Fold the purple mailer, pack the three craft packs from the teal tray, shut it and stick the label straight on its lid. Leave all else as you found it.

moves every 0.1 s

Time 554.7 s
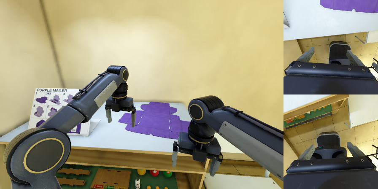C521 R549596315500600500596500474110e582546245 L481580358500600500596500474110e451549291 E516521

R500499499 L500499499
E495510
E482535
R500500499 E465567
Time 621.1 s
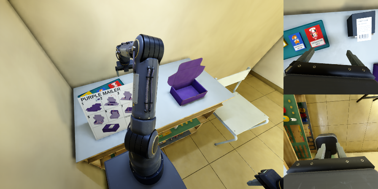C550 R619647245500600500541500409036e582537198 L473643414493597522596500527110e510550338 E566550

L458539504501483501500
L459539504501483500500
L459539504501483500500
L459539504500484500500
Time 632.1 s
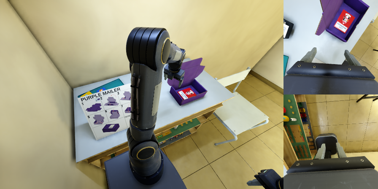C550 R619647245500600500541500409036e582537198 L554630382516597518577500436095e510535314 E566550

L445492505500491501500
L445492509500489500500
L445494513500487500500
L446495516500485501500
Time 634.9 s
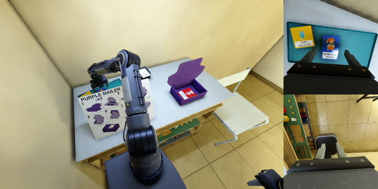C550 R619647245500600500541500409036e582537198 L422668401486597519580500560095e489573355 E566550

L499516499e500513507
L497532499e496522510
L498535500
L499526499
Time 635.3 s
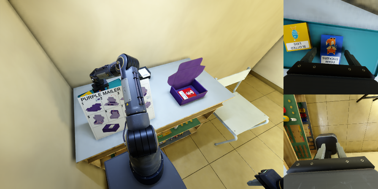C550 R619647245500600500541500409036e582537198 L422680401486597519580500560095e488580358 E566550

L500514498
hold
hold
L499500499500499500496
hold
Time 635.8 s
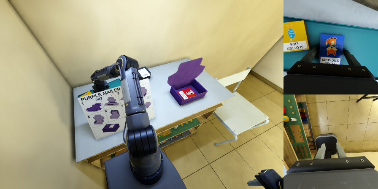C550 R619647245500600500541500409036e582537198 L422682401486597519580500560095e487582359 E566550

L500500499500500500496
hold
L500500499500500500496
hold
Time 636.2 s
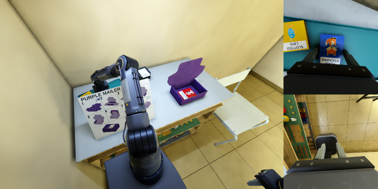C550 R619647245500600500541500409036e582537198 L422682401486597519580500560087e487582359 E566550

L499500499500500500496
hold
L499500499500500500496
hold
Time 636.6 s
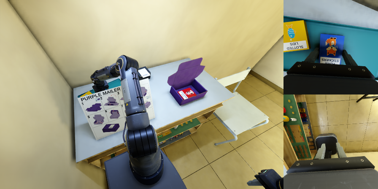C550 R619647245500600500541500409036e582537198 L422682401486597519580500560079e487582359 E566550

L499499499500500501496
hold
L500500499500500500496
hold
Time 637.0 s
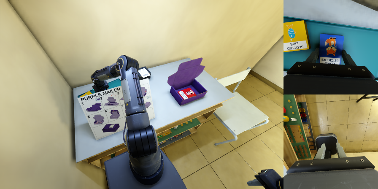C550 R619647245500600500541500409036e582537198 L422682401485597519580500560074e487582359 E566550

L500500499500500500496
hold
L500500499500500500496
hold
L499500499500500500505
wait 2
L503478499500501500500
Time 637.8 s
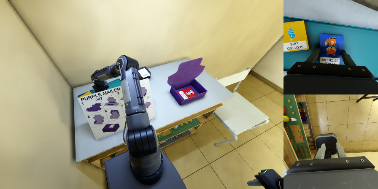C550 R619647245500600500541500409036e582537198 L422682401485597519580501560073e487582359 E566550

L509457500500503500500
L522450503500506500500
L535460504500509500500
L543465506500511500500
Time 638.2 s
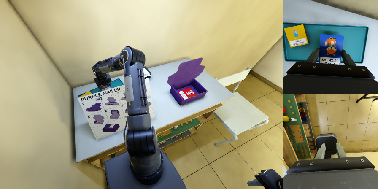C550 R619647245500600500541500409036e582537198 L433663403487597521586501552073e495569353 E566550

L544467505500511499500
L545467505500512499500
L544468505500512500500e522476481
L545467506500512500500
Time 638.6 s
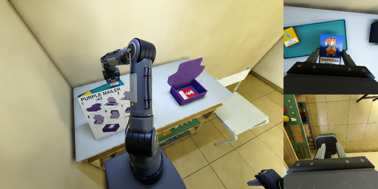C550 R619647245500600500541500409036e582537198 L452650406491597523593500536073e504556345 E566550

L544468506499511500500
L543468505499511500500
L545468505500512499500
L545467505500512499500
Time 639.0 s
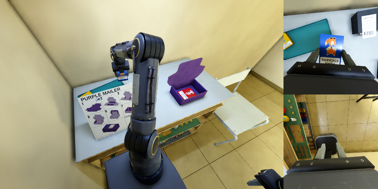C550 R619647245500600500541500409036e582537198 L471637408495597523598500520073e510547335 E566550

L545467506500512500500
L544468505500512500500
L545469503500512499500
L546471500500513499500
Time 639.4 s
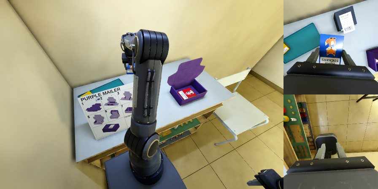C550 R619647245500600500541500409036e582537198 L490624411499597524600500502073e511542327 E566550

L548473496500514500500
L550476489500515500500
L550480483500516500500
L549485478500516499500
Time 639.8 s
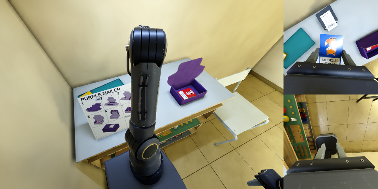C550 R619647245500600500541500409036e582537198 L511615406504597524598501480073e509537318 E566550

L549488475500517499500
L549491473500517500500
L548493472500517500500
L549497473500516499500
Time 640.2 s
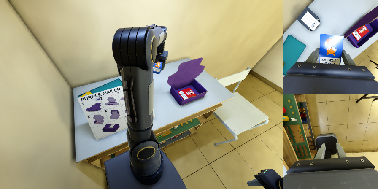C550 R619647245500600500541500409036e582537198 L530612397509597522591501459073e501534312 E566550

L548503475499516499500
L549511477499515500500e517499500
L547518480500514500500e524500501
L545525482500513500500
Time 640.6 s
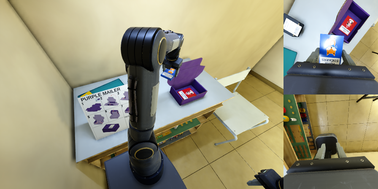C550 R619647245500600500541500409036e582537198 L553617387514597519578500438073e507534311 E566550

L542529485500512499500
L542532488500511499500
L541533491500511499500
L540534497500512500500
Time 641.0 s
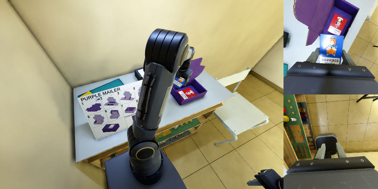C550 R619647245500600500541500409036e582537198 L571632383518597515567500425073e521537315 E566550

L540535504501512500500
L539535511501511499500
L538535516500511499500
L535532520500511499500
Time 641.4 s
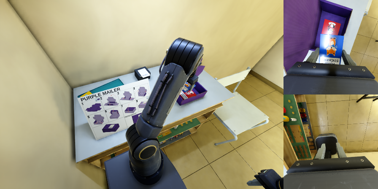C550 R619647245500600500541500409036e582537198 L587647388520597512553500415073e537547324 E566550

L535533522500511499500
L535532523501511499500
L532530521501510499500
L519518513
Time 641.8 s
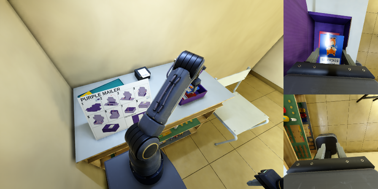C550 R619647245500600500541500409036e581537198 L601661397522597509540499408073e548563335 E566550

L507505505
L500497501
L499497500500501500500
hold
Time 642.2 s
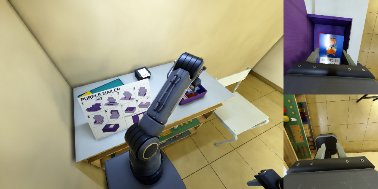C550 R619647245500600500541500409036e581537198 L602661398522597509539499408073e550566336 E566550

hold
L498515502
L497531504
L498539503
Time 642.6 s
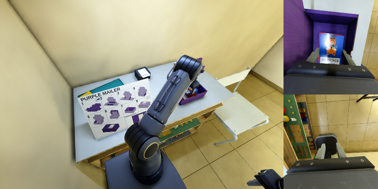C550 R619647245500600500541500409036e581537198 L601668399522597508539499408073e551570339 E566550

L499535501
L499526499e508516504
L499517499501500500512
L499507499
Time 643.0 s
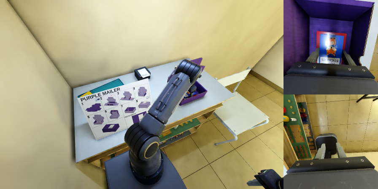C550 R619647245500600500541500409036e581537198 L602680399522597509539500408073e553576341 E566550

hold
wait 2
L500501498
hold
hold
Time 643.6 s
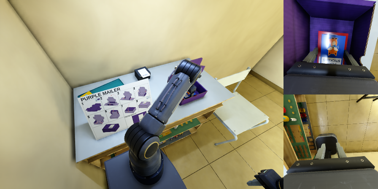C550 R619647245500600500541500409036e582537198 L601680400522597509539500408085e554577341 E566550

L500478497
L500456496500499500517
L499442495
L495444492500497500500
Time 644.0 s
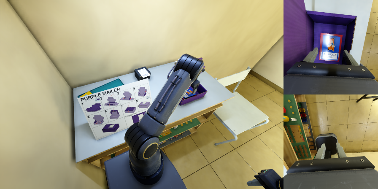C550 R619647245500600500541500409036e581537198 L601665398522597510540500408085e551568337 E566550

L488448487500493500500
L482450481500490500500
L477453477500488500500
L473456477499486500500
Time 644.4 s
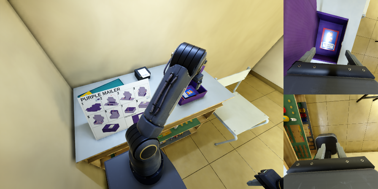C550 R619647245500600500541500409036e581537198 L593642390521597513554500416102e542552327 E566550

L466462481499485501500
L459467485500484501500e472473474
L452474489500483500500
L448479494500483500500
